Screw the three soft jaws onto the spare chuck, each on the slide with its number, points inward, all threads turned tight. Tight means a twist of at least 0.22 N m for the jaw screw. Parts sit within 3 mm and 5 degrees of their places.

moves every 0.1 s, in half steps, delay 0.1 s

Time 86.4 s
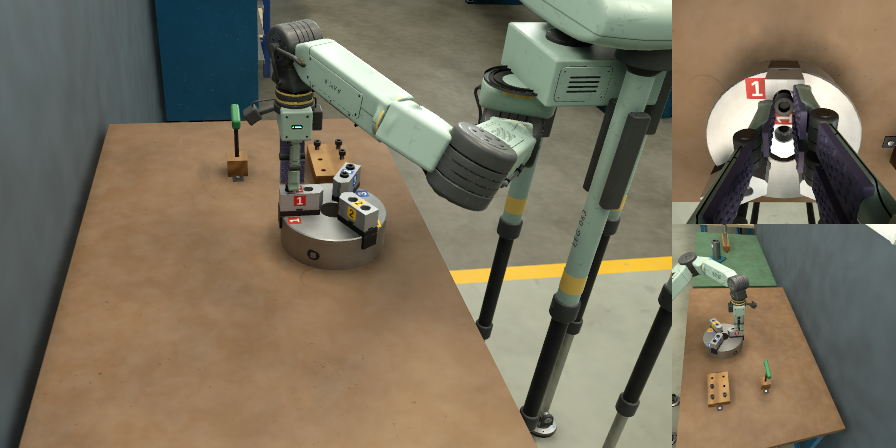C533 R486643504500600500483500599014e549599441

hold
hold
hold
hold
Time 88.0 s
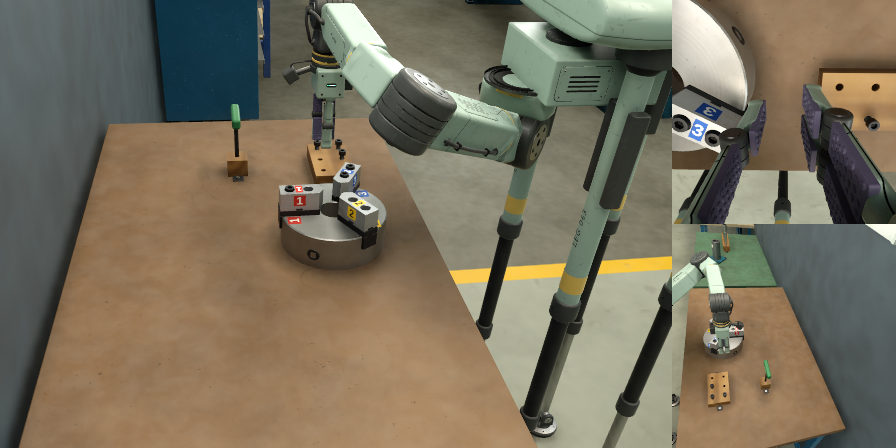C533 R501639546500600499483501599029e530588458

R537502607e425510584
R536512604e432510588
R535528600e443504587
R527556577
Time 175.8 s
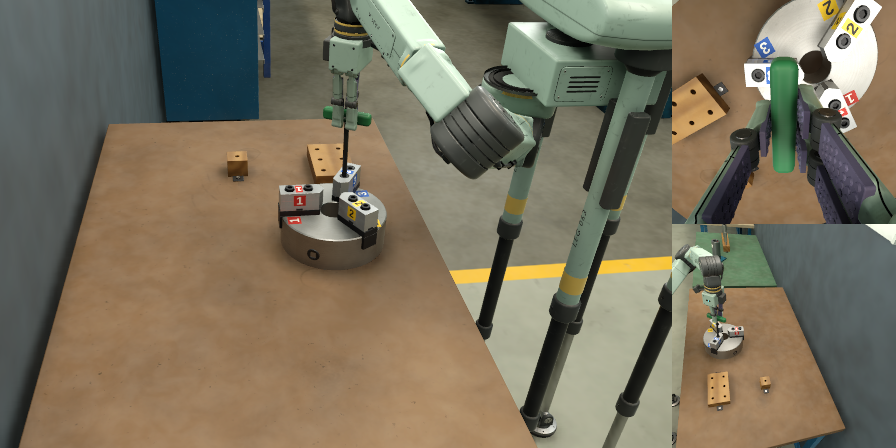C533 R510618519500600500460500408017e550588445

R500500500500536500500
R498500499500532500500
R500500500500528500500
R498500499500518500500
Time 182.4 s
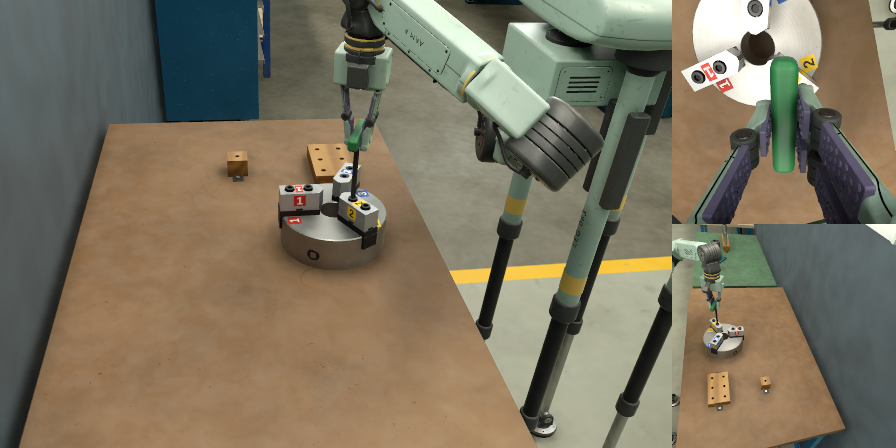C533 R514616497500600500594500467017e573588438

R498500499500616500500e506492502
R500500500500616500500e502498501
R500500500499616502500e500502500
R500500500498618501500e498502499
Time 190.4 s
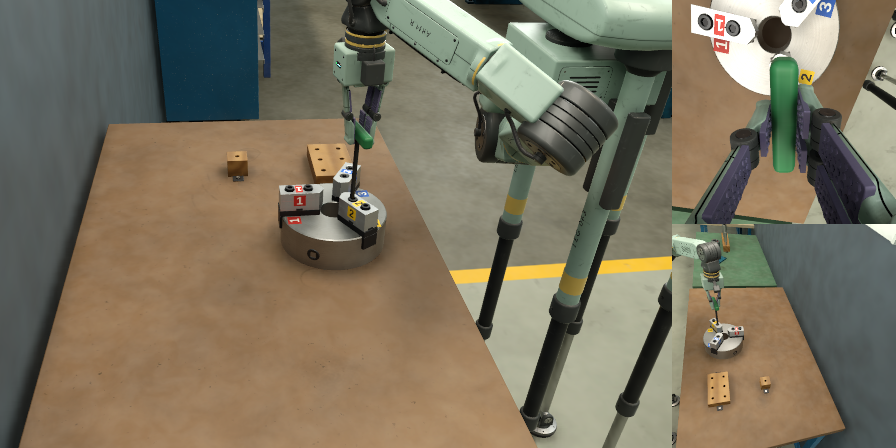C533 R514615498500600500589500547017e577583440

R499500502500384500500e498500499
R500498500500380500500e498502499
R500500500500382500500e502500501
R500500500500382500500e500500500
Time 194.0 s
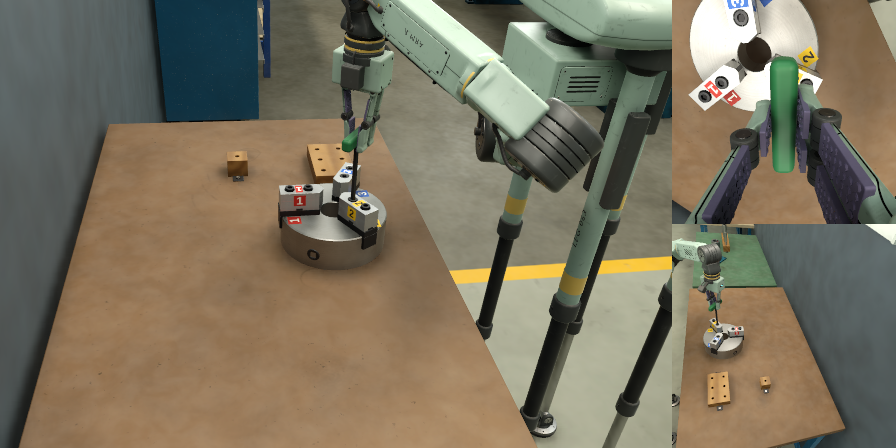C533 R514617497500600500584500445017e573588438

R498500499499624502500e498504499
R498500499499624502500e500500500
R498500499499622502500e492506500
R499500502499624502500e487514496
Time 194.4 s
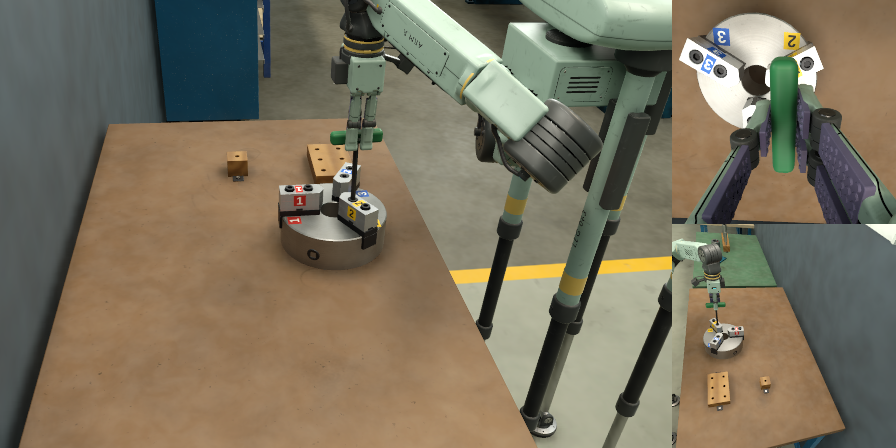C533 R513617497500600500511500401017e573588438

R499500502499614502500e475526495
R499492502500568500500
R498486499500506500500
R500488500499446502500e534458512
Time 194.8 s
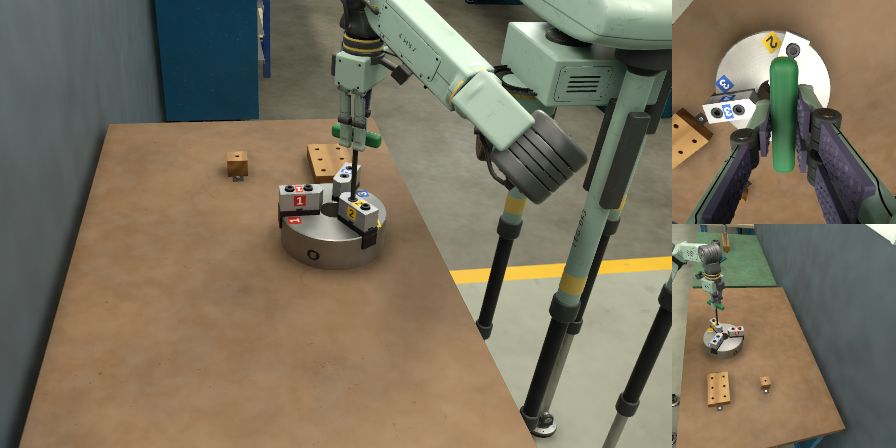C533 R513616498500600500451500413017e569592437

R502496499499404502500e551442519
R502500499500386500500e540458514
R501500498502382501500e517482507
R500500500502384501500e506496502
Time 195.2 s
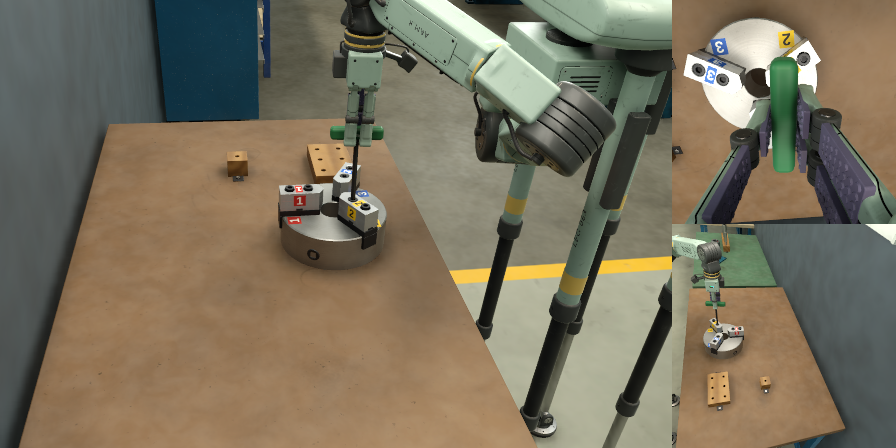C533 R513615497500600500517500401017e576583440

R502500501500386500500e502500501
R502498501500382500500e502498501
R500498500500380500500e499502498
R500500500500380500500e501502498
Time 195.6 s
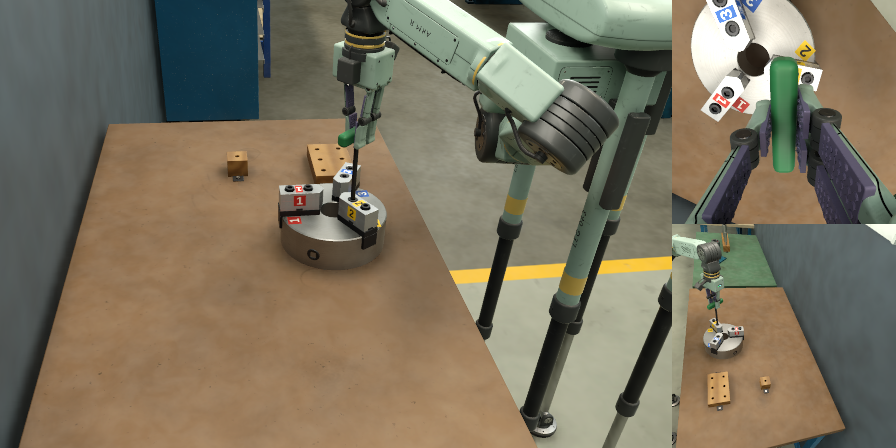C533 R514615497500600500584500446017e577583440

R502500501500384500500e502500501
R502500501500384500500e499504498
R502498501500380500500e499502498
R500500500500384500500e502500499
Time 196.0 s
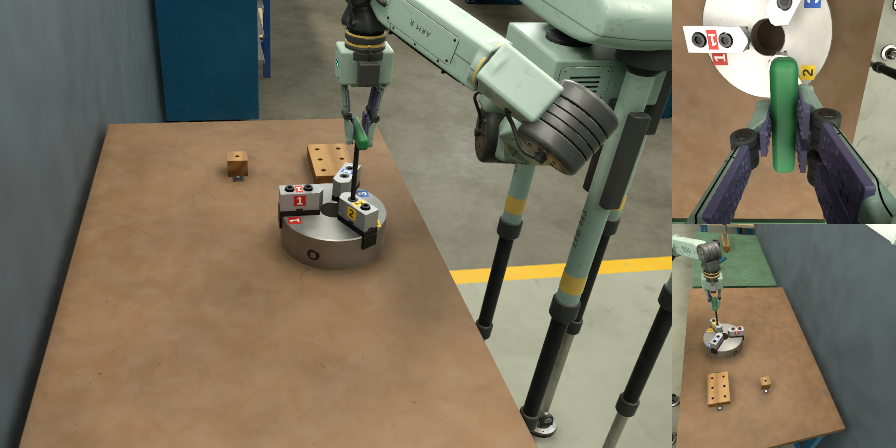C533 R514615497500600500596500527017e577583440

R499500502500382500500e504496501
R499500502500382500500e500500500
R499498502500382500500e498502499
R499498502500384500500e500500500
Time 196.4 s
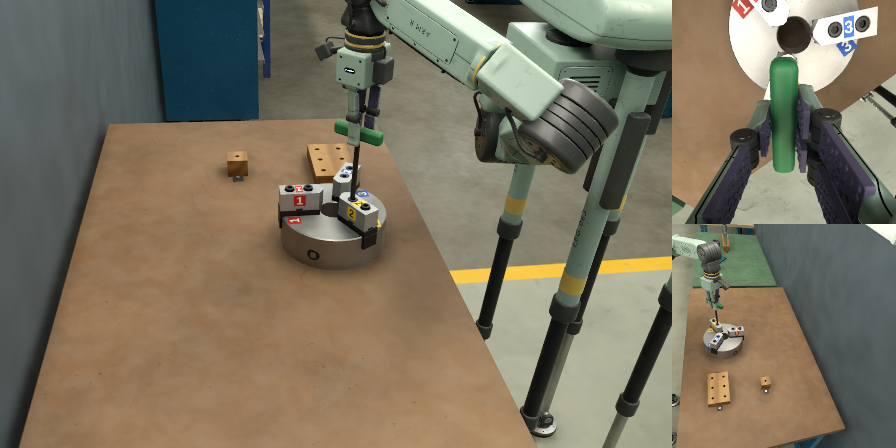C533 R514615498500600500544500590017e577582440

R499500502500382500500e496502499
R500500500500382500500e496502499
R498500499500382500500e500500500
R498500499500382500500e500500500
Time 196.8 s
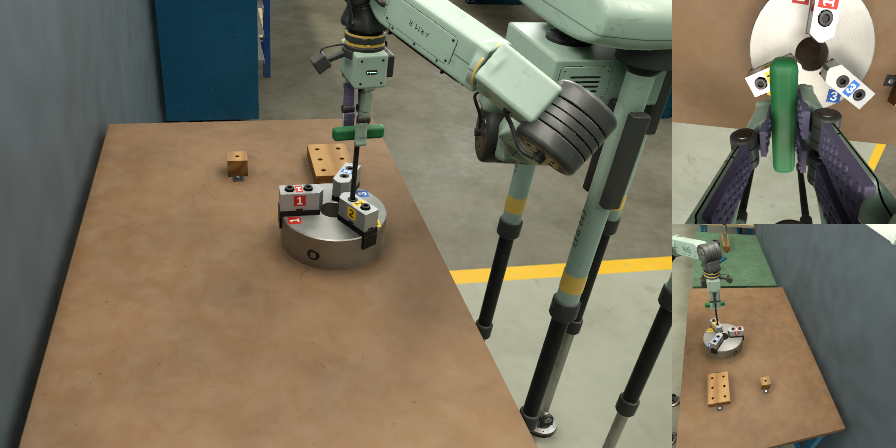C533 R514615498500600500462500593017e577583440

R500500500500382500500e499498502
R500498500500384500500e498500499
R500498500500386500500e498500499
R498500499500410500500e500500500
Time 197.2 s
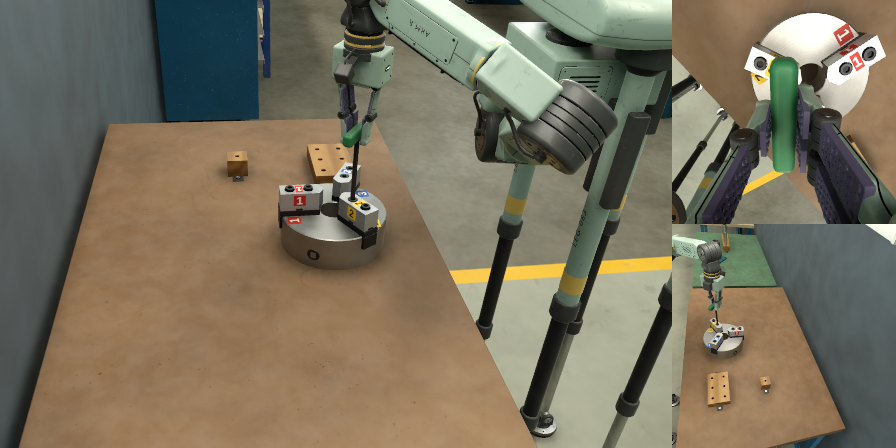C533 R514615498500600500406500534017e577582440

R498502499500440500500e494506498
R500506500500472500500
R500512500
R500512500
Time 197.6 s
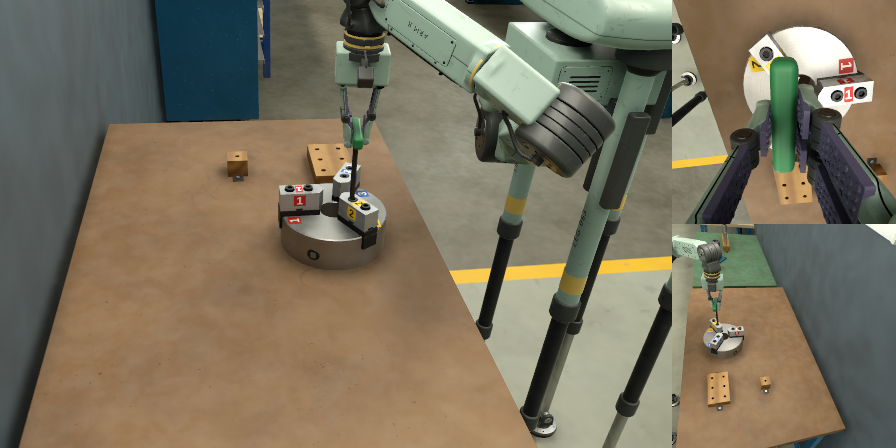C533 R513616498500600500400500497017e576583439

R500512500
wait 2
R500504500
R500498500
hold
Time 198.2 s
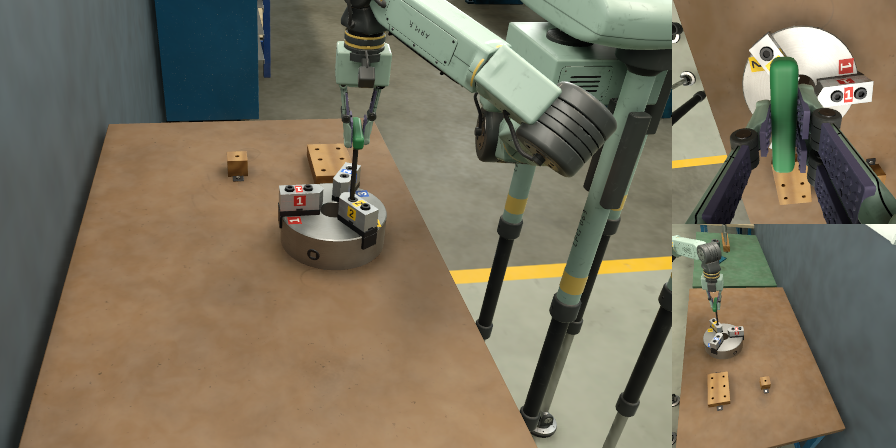C533 R513616498499600500400499497017e576583440

hold
R500498500
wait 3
R502500501
R502502499
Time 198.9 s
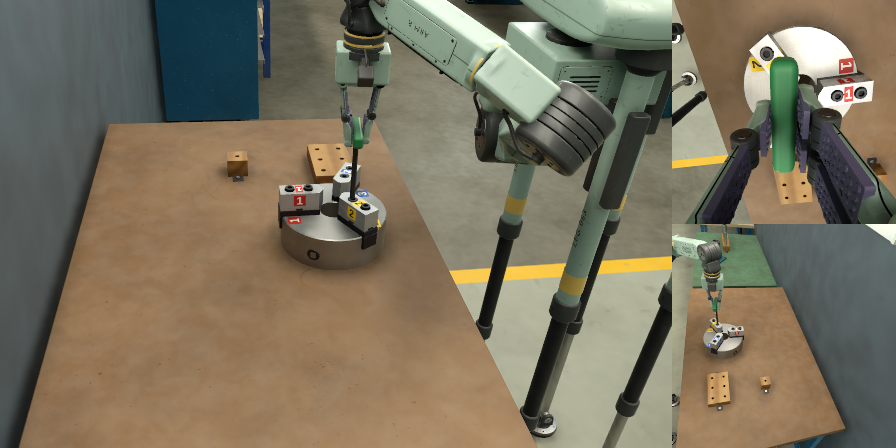C533 R513615498500600500400500498017e576583440

R502504499
R500506500
R500506500
hold
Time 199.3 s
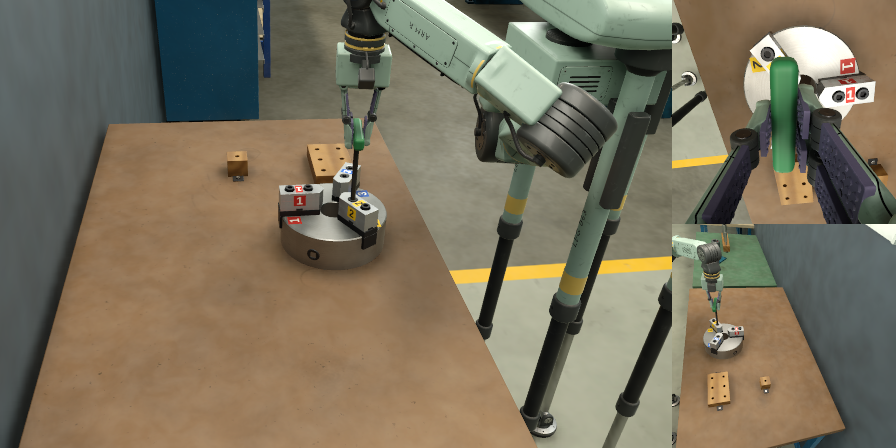C533 R514616498500600501400500497017e577583439

hold
hold
R500502500498498499500
R500504500
hold
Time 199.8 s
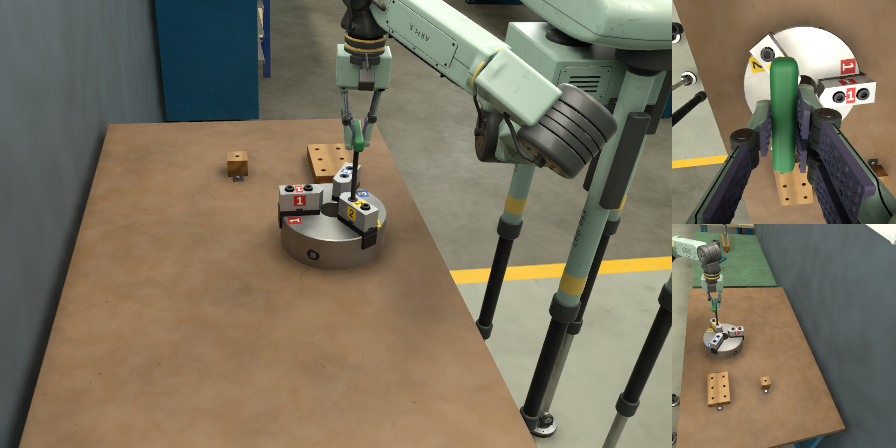C533 R514617498500600500400500497017e577584439

hold
hold
R500500500498550499500
R500500500498600499500e466536488
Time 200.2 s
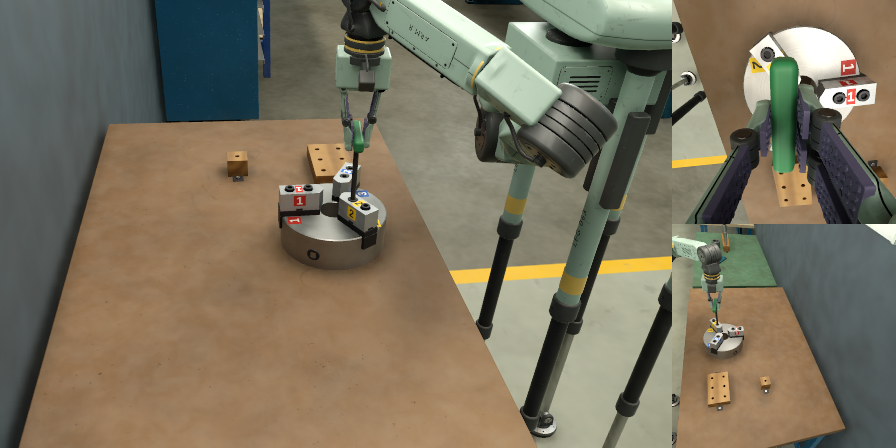C533 R514617498500600500400500499017e577584439

R499500502500624500500e481522492
R500500500500624500500e501504498
R502500501500622500500e502502499
R501500498500622500500e502502499
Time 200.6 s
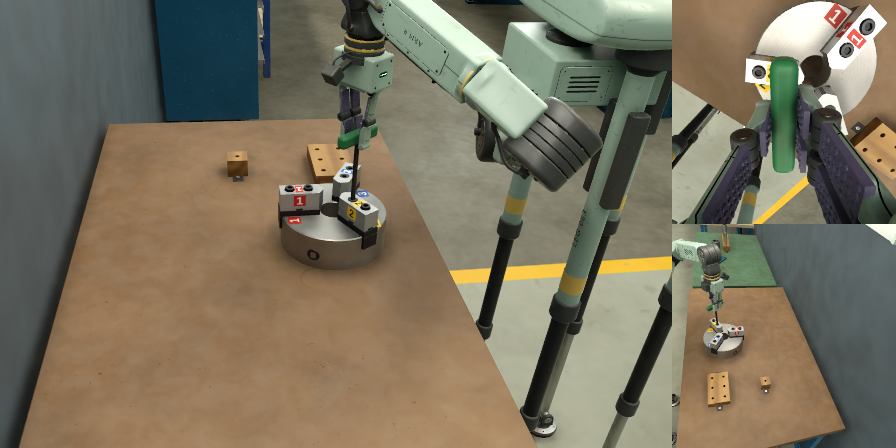C533 R514617498500600499434500575017e573588438

R501500498500624500500e504500499
R501500498500624500500e505502497
R501500498500622500500e501504498
R499500498500622500500e502498501
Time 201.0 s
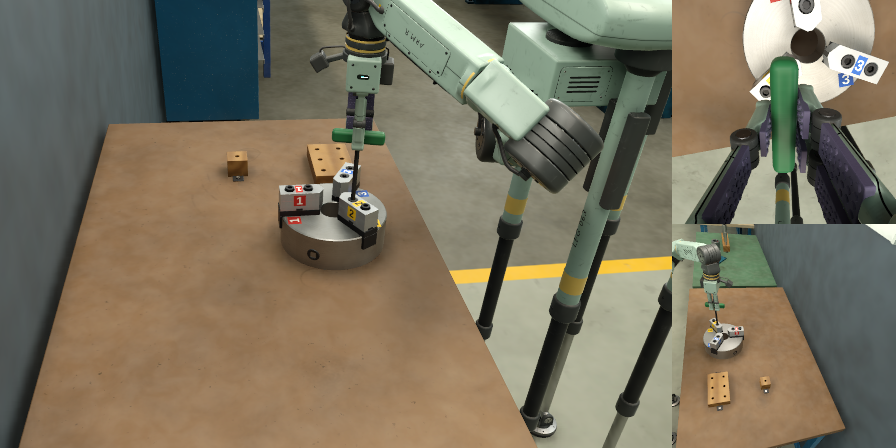C533 R514617498500600500517500599017e573588438

R498500499500622500500e502498501
R498500499500624500500e504494501
R498500499500624500500e502498501
R498500499500624500500e501502498
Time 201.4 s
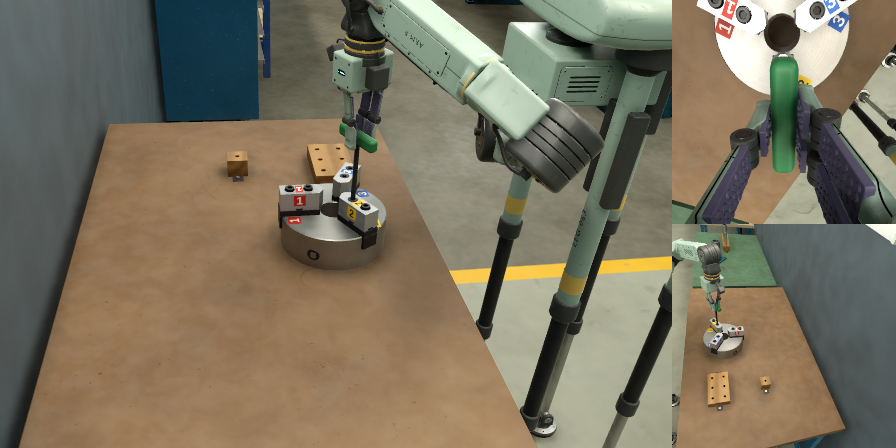C533 R514617497500600500587500549017e573588438

R498500499499622502500e502500501
R498500499499624502500e502498501
R498500499500624500500e498502499
R498500499500624500500e500498500
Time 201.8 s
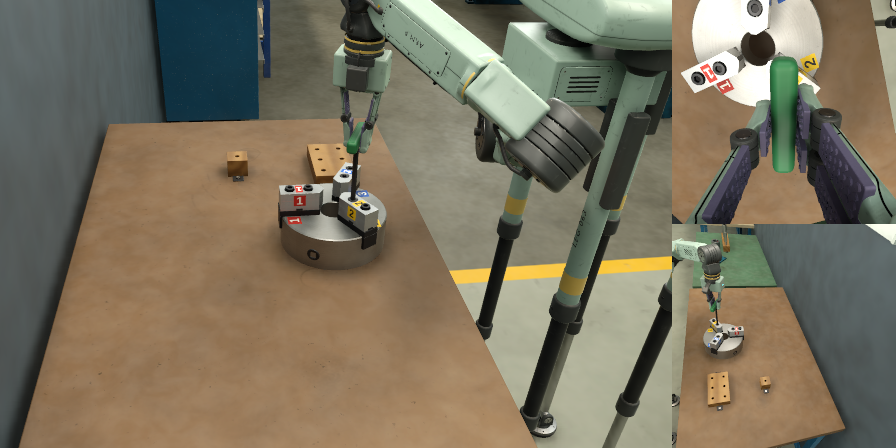C533 R514617497500600500593500464017e573588438

R498500499500624500500e500498500
R499500502499624502500e498502499
R499500502499624502500e494506498
R499500502499624502500e492508498
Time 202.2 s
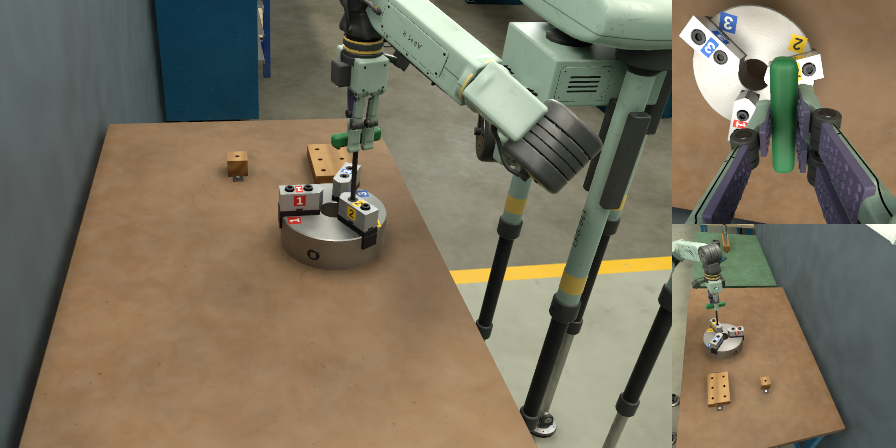C533 R513617498500600500532500405017e573589438

R499500502499624502500e490512497
R499500502499614502500e480522496
R498494501499566502500
R498486499500506500500
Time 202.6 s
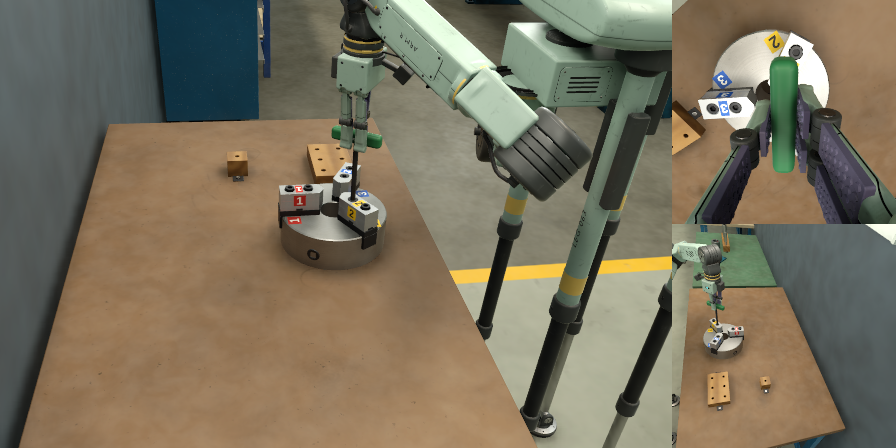C533 R513617498500600500452500412017e570591437

R500488500499446502500e533460510
R501494498499406502500e549444517
R501500498500386500500e542456514
R501500498502382501500e519482506
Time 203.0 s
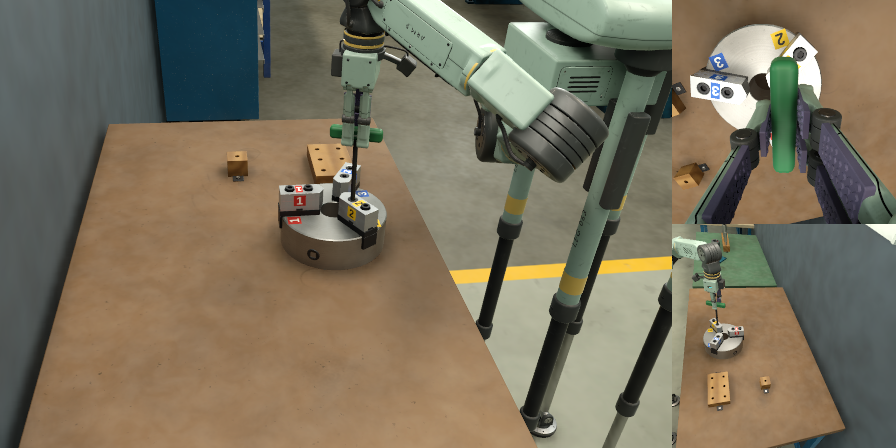C533 R513615498500600499494499400017e574585439

R501500498502384501500e506498500
R502498499502380501500e502502499
R502500501500380500500e502500501
R502500501500382500500e498502499
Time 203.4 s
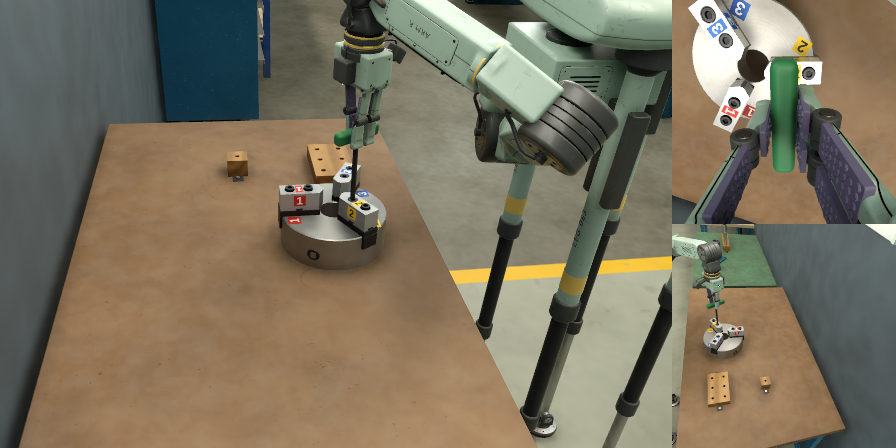C533 R513615497500600500570500429017e577583440

R500500500500382500500e498502499
R500498500500382500500e502500499
R502500501500384500500e504496501
R502500501500384500500e501502498
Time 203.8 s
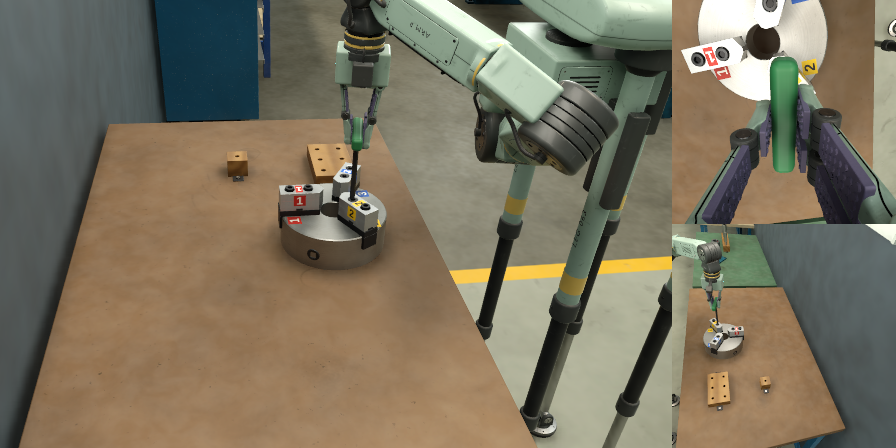C533 R514615497500600500600500506017e577583440

R502500501500382500500e499504498
R500500500500380500500e500502500
R500498500500382500500e500500500
R501498502500382500500e500500500
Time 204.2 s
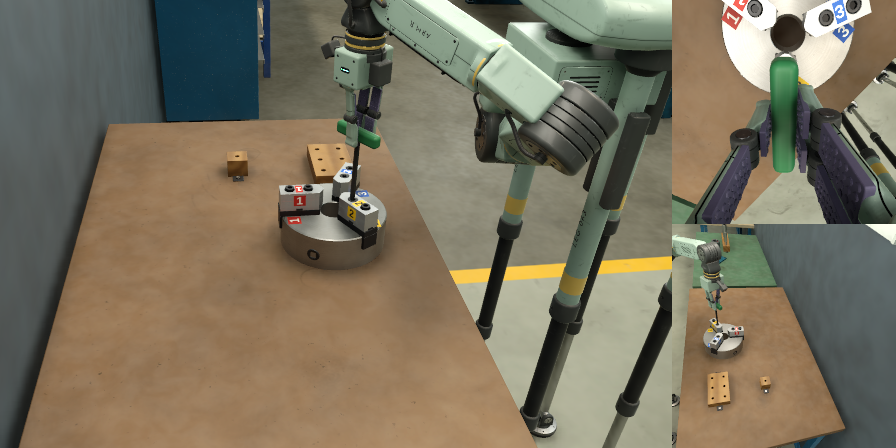C533 R514616497500600500562500578017e577583440

R501500502500382500500e498500499
R499500502500382500500e502498501
R498500499500380500500e500500500
R500500500500380500500e498502499
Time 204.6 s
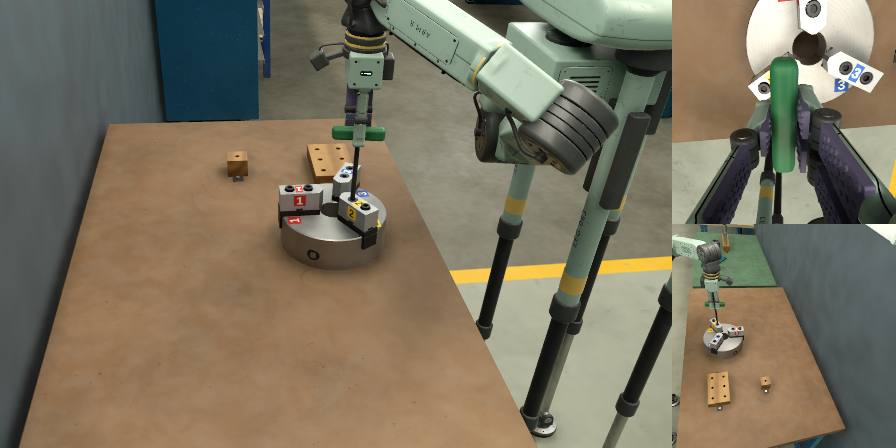C533 R514616498500600500483500599017e577583440

R499500502500382500500e498500499
R499498502500386500500e498500499
R499498502500384500500e499498502
R498500499500386500500e498502499
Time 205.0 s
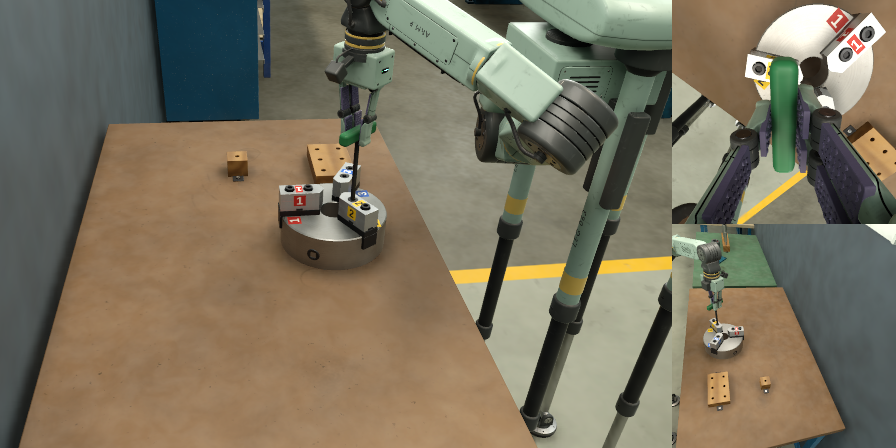C533 R514616498500600500415500552017e577583440

R498500499500414500500e496502499
R500500500500442500500
R500506500500472500500
R500512500
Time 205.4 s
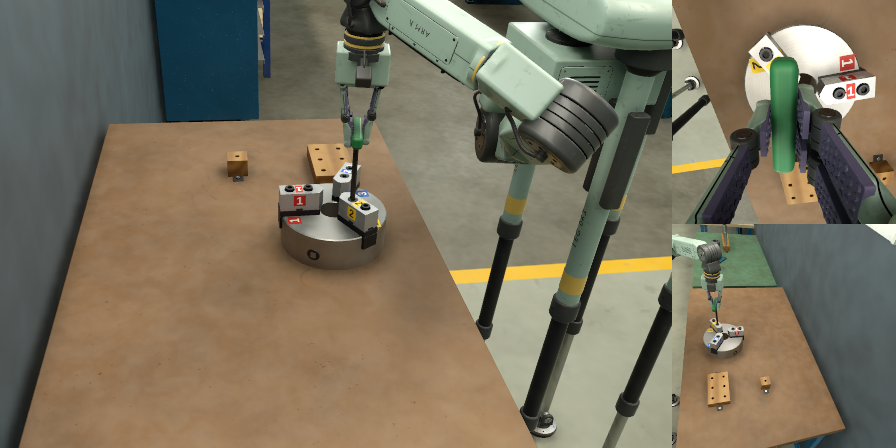C533 R513616498500600500400500499017e577582440

R500510500
R500504500500500500500
hold
hold
R500500500500550500500e471536485
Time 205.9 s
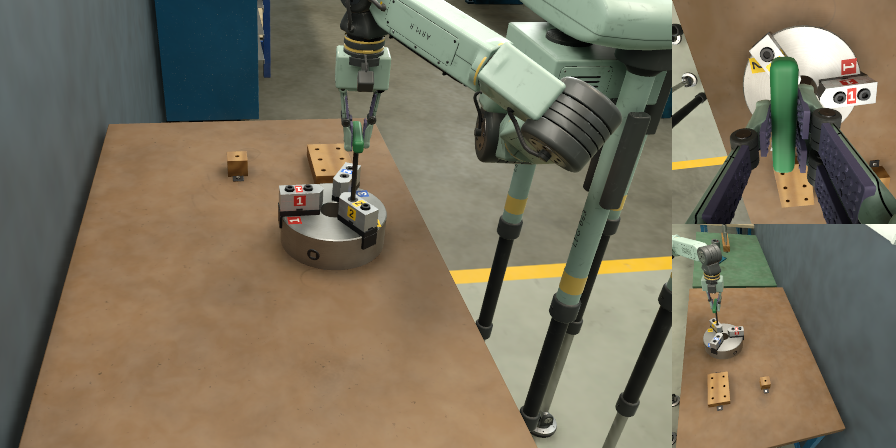C533 R514617498500600500400500498017e578582440

R500500500500598500500e462550480
R500502500500622500500e472536488
R502502501500624500500e497508497
R502500499500624500500e502502499
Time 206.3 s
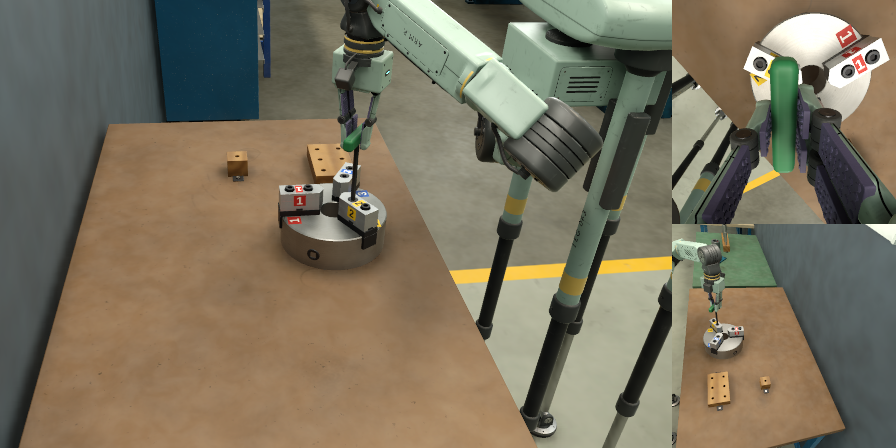C533 R514617498500600500414500551017e573588438

R501500498500622500500e506498500
R501500498500622500500e502502499
R501500498500622500500e499504498
R501500498500626500500e502500501
